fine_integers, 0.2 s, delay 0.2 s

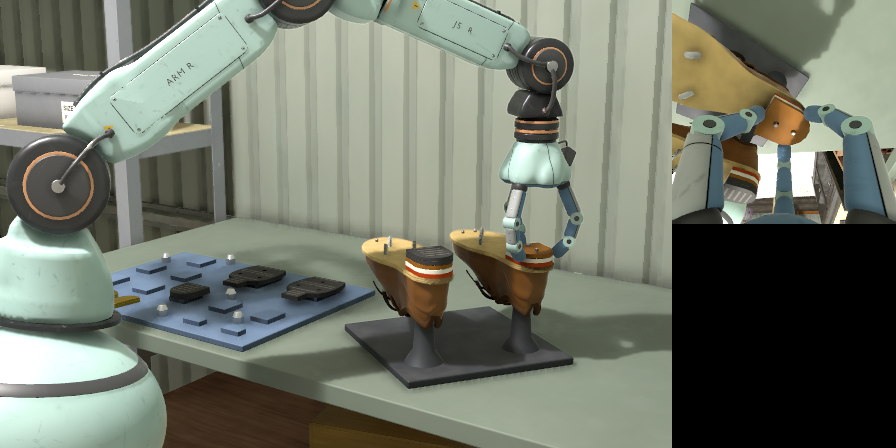R 451 -396 949, -1 0 -100, -56 -83 0, 51, tips 0 -32 146, 29 18 147, -30 18 146. Base. Camera -780 -982 1295, 78 59 -23, 60 -80 -1
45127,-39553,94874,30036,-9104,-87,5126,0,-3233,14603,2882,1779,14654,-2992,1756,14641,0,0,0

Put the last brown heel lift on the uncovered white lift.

45117,-39553,94876,30035,-9105,-87,5999,0,-3750,14601,3343,2012,14662,-3421,1991,14650,2,-3,0
